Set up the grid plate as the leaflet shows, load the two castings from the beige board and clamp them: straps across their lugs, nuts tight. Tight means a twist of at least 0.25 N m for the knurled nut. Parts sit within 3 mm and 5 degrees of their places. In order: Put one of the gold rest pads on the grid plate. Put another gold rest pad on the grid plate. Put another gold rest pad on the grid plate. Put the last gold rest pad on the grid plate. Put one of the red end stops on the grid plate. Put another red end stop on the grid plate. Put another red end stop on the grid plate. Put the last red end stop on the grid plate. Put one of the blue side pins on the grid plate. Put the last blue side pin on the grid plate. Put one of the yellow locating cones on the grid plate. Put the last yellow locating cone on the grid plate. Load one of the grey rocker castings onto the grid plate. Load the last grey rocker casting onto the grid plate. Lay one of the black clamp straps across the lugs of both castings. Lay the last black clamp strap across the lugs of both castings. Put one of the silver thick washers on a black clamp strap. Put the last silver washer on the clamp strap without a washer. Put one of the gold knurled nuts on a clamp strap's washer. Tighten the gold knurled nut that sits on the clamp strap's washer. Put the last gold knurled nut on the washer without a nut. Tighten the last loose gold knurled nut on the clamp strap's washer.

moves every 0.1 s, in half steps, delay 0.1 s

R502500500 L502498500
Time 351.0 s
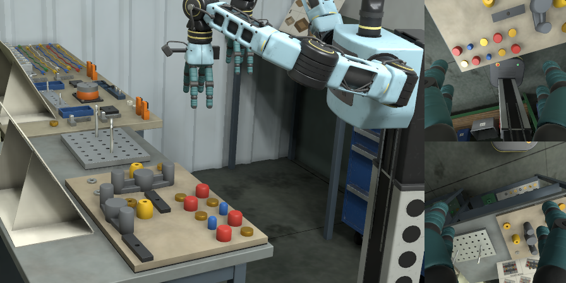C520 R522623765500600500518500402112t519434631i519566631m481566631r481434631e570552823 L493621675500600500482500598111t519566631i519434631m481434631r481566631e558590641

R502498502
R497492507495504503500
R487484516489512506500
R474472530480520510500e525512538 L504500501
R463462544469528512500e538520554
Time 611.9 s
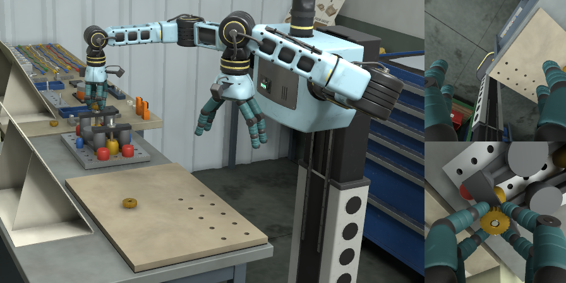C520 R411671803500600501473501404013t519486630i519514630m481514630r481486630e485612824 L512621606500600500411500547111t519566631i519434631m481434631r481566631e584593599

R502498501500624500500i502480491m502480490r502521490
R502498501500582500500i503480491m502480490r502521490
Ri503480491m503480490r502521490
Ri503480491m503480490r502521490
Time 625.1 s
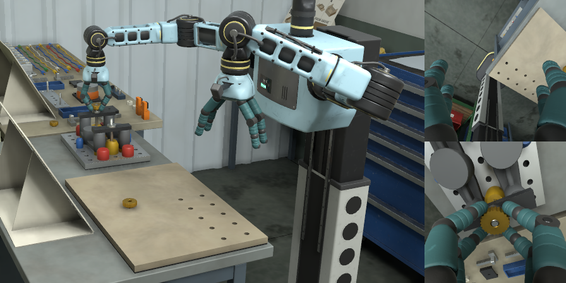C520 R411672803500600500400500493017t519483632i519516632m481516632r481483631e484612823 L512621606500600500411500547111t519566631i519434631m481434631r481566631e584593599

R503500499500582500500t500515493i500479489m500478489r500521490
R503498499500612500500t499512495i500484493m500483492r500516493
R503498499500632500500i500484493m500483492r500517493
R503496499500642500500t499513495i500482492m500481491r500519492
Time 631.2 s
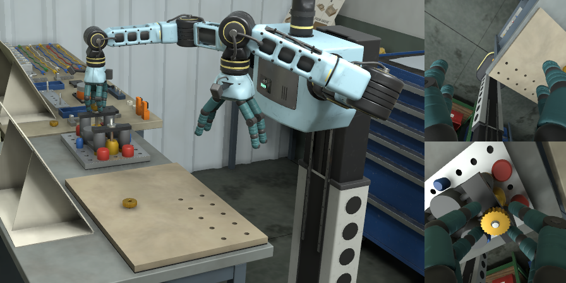C520 R411672803500600500488500599032t519476631i519524631m481524631r481476631e484612823 L512621606500600500411500547111t519566631i519434631m481434631r481566631e584593599

R503498499500352500500
R502498501500352500500
R502498501500352500500
R502498501500350500500
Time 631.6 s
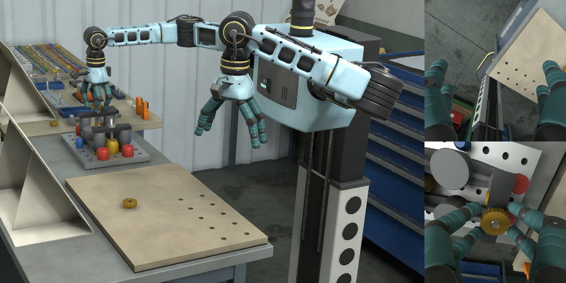C520 R411672803500600500421500561032t519476631i519524631m481524631r481476631e484612823 L512621606500600500411500547111t519566631i519434631m481434631r481566631e584593599

R503498499500358500500
R503498499500396500500
R503500499500438500500
hold
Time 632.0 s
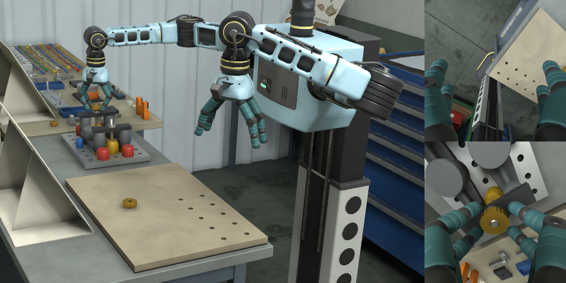C520 R411672803500600500400500497032t519476631i519524631m481524631r481476631e484612823 L512621606500600500411500547111t519566631i519434631m481434631r481566631e584593599

hold
hold
hold
R503498499500502500500t500505500i500494500m500494500r500505500
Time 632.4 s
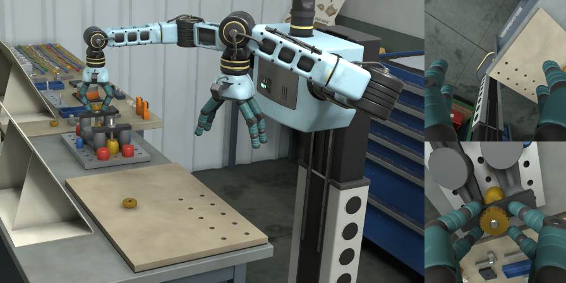C520 R411672803500600500401500489032t519476631i519524631m481524631r481476631e484612823 L512621606500600500411500547111t519566631i519434631m481434631r481566631e584593599

Rt500511500i500488500m500488500r500511500
Rt500511500i500489500m500488500r500511500
R502498501500506500500t500502500i500496499m500496499r500504500
R502498501500522500500t500505497i500490495m500489495r500511495
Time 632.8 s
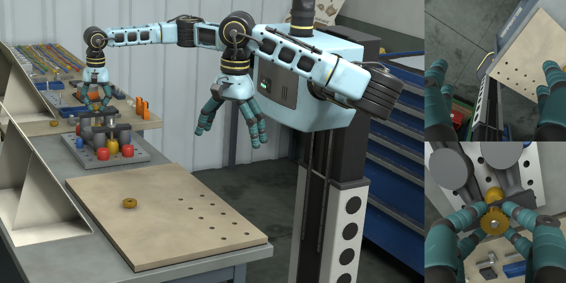C520 R411672803500600500400500490017t519483632i519516632m481517632r481482632e484612823 L512621606500600500411500547111t519566631i519434631m481434631r481566631e584593599

R502498501500546500500t500511494i500481490m500480490r500520490
R503498499500582500500t500514493i500479489m500478489r500522489
R503496499500612500500t499512495i500481491
R503496499500632500500m500481491
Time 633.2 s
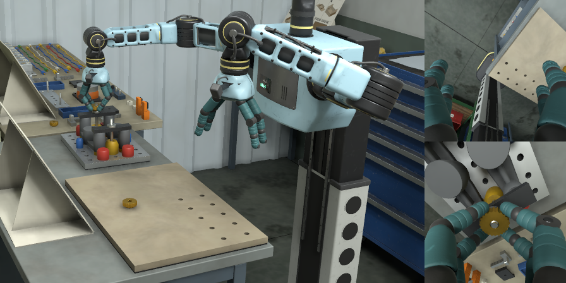C520 R411672803501600500403501525012t519485629i519514630m481514630r481485630e484613823 L512621606500600500411500547111t519566631i519434631m481434631r481566631e584593599

R503496499499642502500
R503496499499646502500
R503496499499648502500
R503496499500650500500
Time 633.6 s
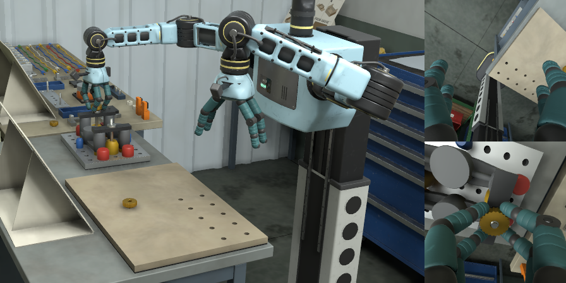C520 R411672803501600500448501585012t519485629i519514630m481514630r481485630e484613823 L512621606500600500411500547111t519566631i519434631m481434631r481566631e584593599

R503496499500650500500
R503496499500650500500
R503496499500648500500
R503496499500648500500
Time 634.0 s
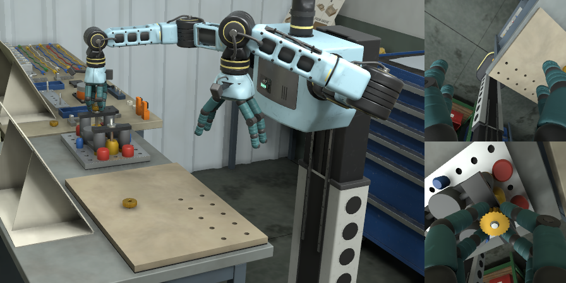C520 R411673803501600499525501597012t519485629i519514630m481514630r481485630e485613824 L512621606500600500411500547111t519566631i519434631m481434631r481566631e584593599

R501496498500648500500
R501496498502648501500
R501496498502648501500
R501496498502650501500
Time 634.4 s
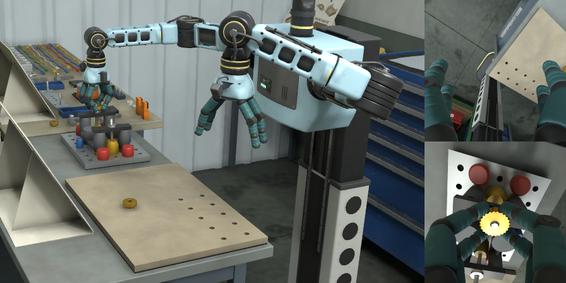C520 R411673803500600499581500559012t519485629i519514630m481514630r481485630e485613824 L512621606500600500411500547111t519566631i519434631m481434631r481566631e584593599

R501496498500650500500
R501496498499650502500e497496501
R501496498499648502500
R500496500500648500500
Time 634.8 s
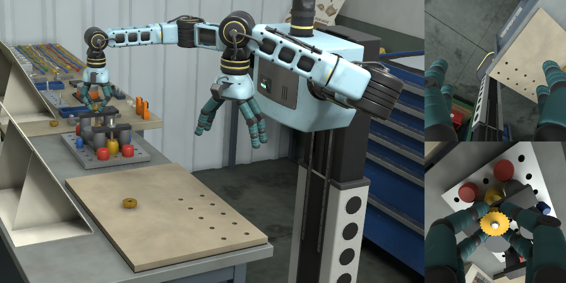C520 R411673803500600500599500483012t519486629i519514630m481514630r481485630e485613824 L512621606500600500411500547111t519566631i519434631m481434631r481566631e584593599

R500496500500648500500
R500496500500648500500
R500496500500648500500
R500496500500648500500
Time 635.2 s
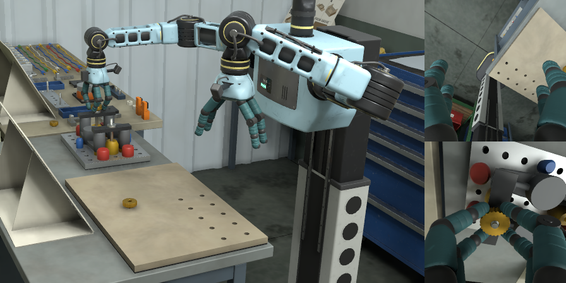C520 R411673803500600500549500413012t519485629i519514630m481514630r481485630e485613824 L512621606500600500411500547111t519566631i519434631m481434631r481566631e584593599

R500496500500650500500
R500496500500650500500
R502496501500650500500
R502496501500648500500
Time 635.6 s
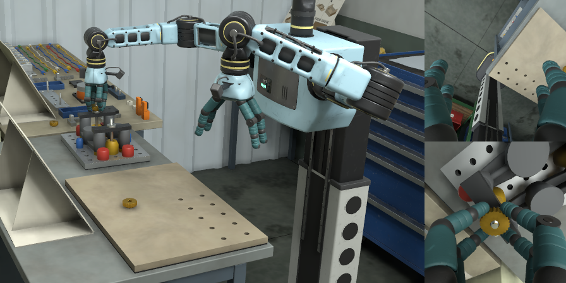C520 R411673803500600500472500404012t519485629i519514630m481514630r481485630e485613823 L512621606500600500411500547111t519566631i519434631m481434631r481566631e584593599

R502496501500642500500
R502496501500604500500
R502496501500562500500
hold
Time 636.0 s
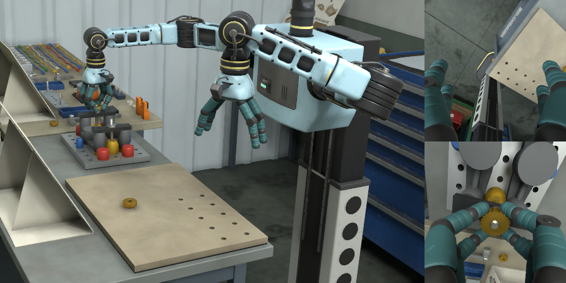C520 R411673803501600500421501438012t519485629i519514630m481514630r481485630e484613823 L512621606500600500411500547111t519566631i519434631m481434631r481566631e584593599

hold
hold
hold
Rt500508497i500486494m500485494r500516493
R502496501500494500500t500503499i500495498m500495498r500506498
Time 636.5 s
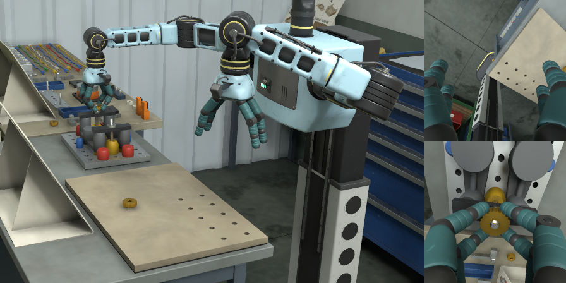C520 R411673803501600500419501442012t519485629i519514630m481514630r481485630e484613823 L512621606500600500411500547111t519566631i519434631m481434631r481566631e584593599

R502496501500476500500t500499500i500501500m500501500r500499500
R502496501502452501500t500497500i500503500m500503500r500497500
R502496501502418501500t499495500i500504500m500505500r500496500
R503498499500388500500t499493500i500508500m500508500r500494500
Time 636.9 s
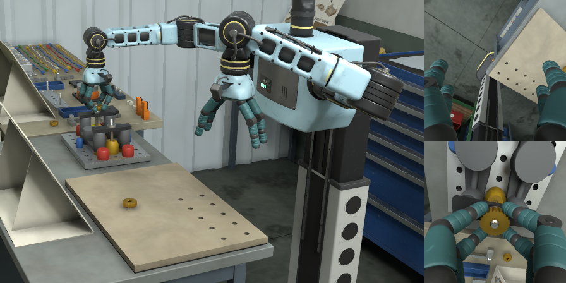C520 R411672803500600501428501431018t519483630i519517630m481517630r481482630e484613823 L512621606500600500411500547111t519566631i519434631m481434631r481566631e584593599

R503498499500366500500t499492501i500508500m500508500
R503500499500356500500t500496501i500505500m500504500
R504498500500354500500t500499501m500502501
R504498500500352500500i500500501m500500501r500499501e497496501
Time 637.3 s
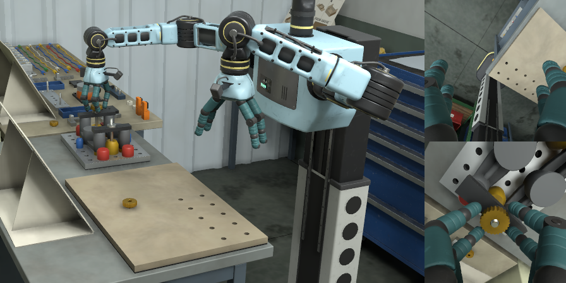C520 R411672803500600500489500401033t519475631i519524630m481524630r481477630e485613824 L512621606500600500411500547111t519566631i519434631m481434631r481566631e584593599

R504498500500352500500
R503498499500352500500
R502498501500352500500
R502498501500352500500
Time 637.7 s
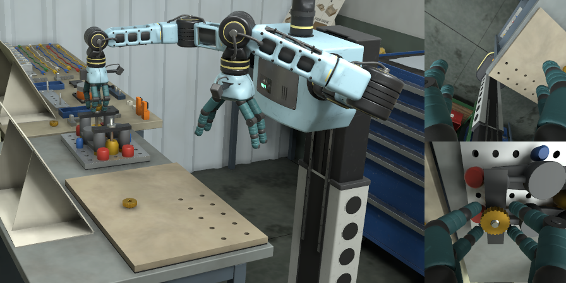C520 R411672803500600500563500422033t519476631i519524631m481524631r481476631e485612824 L512621606500600500411500547111t519566631i519434631m481434631r481566631e584593599

R502498501500352500500
R503498499502352501500
R503498499501352503500
R503498499499350502500
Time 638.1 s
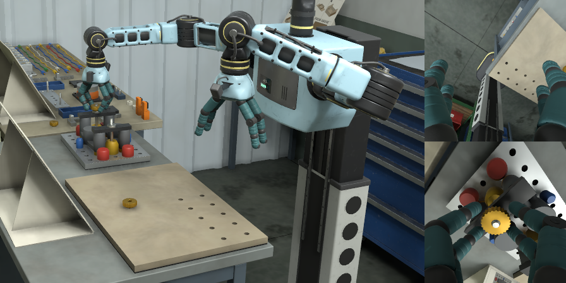C520 R411672803500600500600500490032t519476631i519524631m481524631r481476631e485613824 L512621606500600500411500547111t519566631i519434631m481434631r481566631e584593599

R503498499500350500500
R502498501500352500500
R502498501500352500500
R502500501500352500500
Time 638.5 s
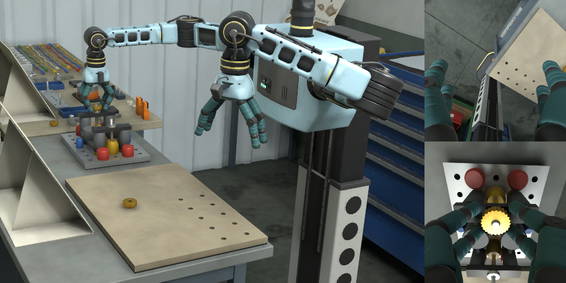C520 R411672803500600500577500564032t519476631i519524631m481524631r481476631e485613823 L512621606500600500411500547111t519566631i519434631m481434631r481566631e584593599

R503500499500352500500
R503500499500352500500
R503498499500352500500
R503498499500352500500
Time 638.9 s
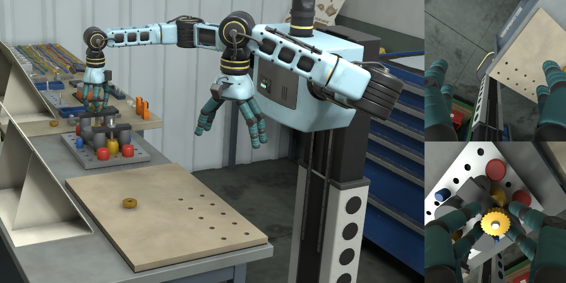C520 R411672803501600500518500598032t519476631i519524631m481524631r481476631e484613823 L512621606500600500411500547111t519566631i519434631m481434631r481566631e584593599

R503498499500352500500
R503498499500352500500e496494500
R503498499500352500500
R504498502500352500500
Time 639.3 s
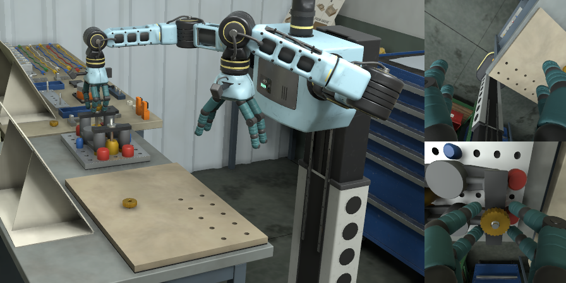C520 R411672803501600500435500576032t519476631i519524631m481524631r481476631e484613823 L512621606500600500411500547111t519566631i519434631m481434631r481566631e584593599

R504498502500350500500
R502498501500358500500
R503498499500396500500
R503498499500438500500
